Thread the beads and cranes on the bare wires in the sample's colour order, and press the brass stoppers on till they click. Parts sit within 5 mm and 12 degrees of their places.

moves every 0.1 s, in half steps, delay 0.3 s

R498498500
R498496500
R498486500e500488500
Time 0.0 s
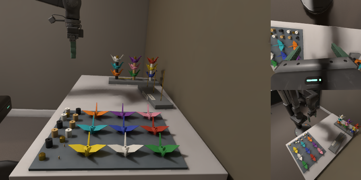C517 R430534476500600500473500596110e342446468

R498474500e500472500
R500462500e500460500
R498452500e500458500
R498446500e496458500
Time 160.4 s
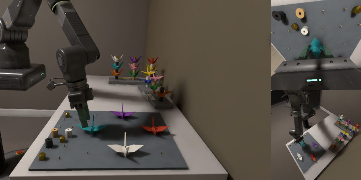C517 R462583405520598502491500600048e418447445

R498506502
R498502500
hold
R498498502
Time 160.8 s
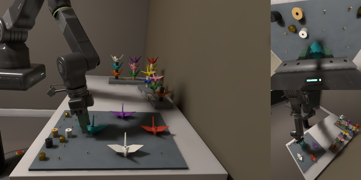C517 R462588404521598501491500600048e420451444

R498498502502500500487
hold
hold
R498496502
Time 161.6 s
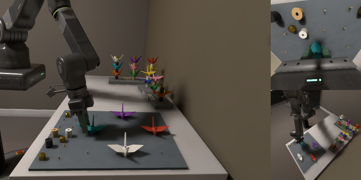C517 R462588404521598502491499600037e421451443

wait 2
R498488500
R500474502
R505454509
R513438521
R531430538498498500500
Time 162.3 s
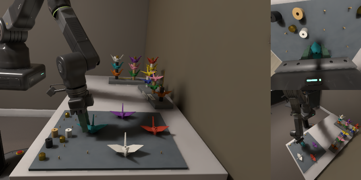C517 R462586404521598502491500600036e420451444

R548432556498496500500
R559442569500496500500
R562452573
R564456574500496500500
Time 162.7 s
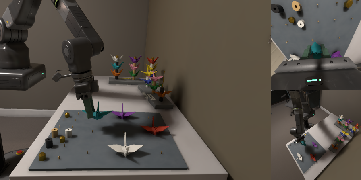C517 R467574410521598502490500599035e418443450

R564458576
R566458576502496498500
R566458576502496498500
R564458576500496500500
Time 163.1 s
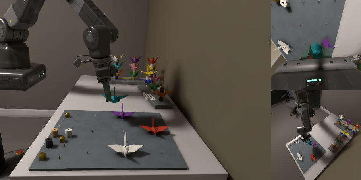C517 R481563426520598502487500599035e419438462

R564458576500496500500
R566458576500496498500
R566458574500496498500
R564458576500494500500
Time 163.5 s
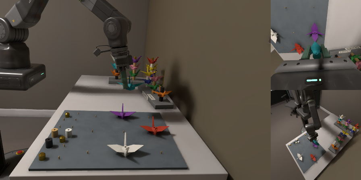C517 R495555442520598503484500599035e422436473

R564458576
R564460576500496500500
R564460576500496498500
R566466576502496498500
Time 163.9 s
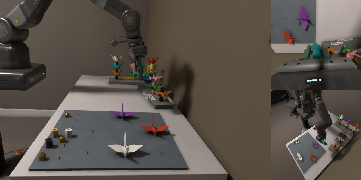C517 R510546458520598503481500598035e425437483

R566472574502496500500
R559484567
R548496556500498500500
R531506540500498498500
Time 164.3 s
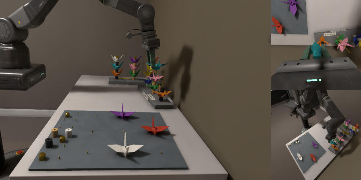C517 R524538474520598504479500598035e430441491

R519510524
R509510511
R502508504
R498504500
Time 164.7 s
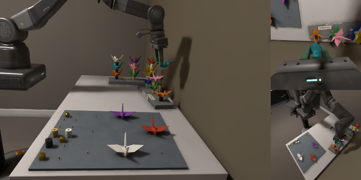C517 R534538485520598504477500597035e435448497

R498500500
hold
hold
hold
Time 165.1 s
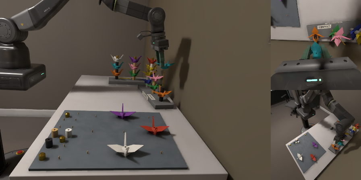C517 R535540486521598505477500597035e437450498

hold
hold
R498498498
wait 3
R498504500
R500508500
R500512498
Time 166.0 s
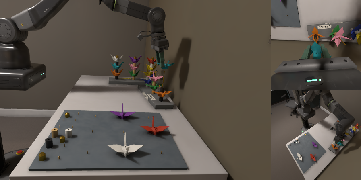C517 R535540486521598505477500597035e437450498

R500512498
R498512500
R498514500
R498524500
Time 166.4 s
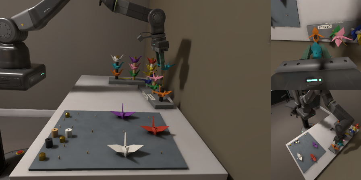C517 R535542486520598505477500597035e437451498

R498534500
R498542500
R498548500
R498554500
